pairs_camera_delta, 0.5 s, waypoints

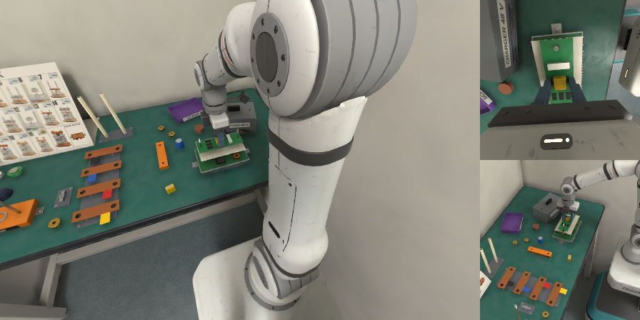R -70 -72 654, 0 64 77, 34 72 -60, 36. Camera 555, 0 -64 -77

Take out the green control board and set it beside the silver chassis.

position x=+0 y=-2 z=-3 grip=-35
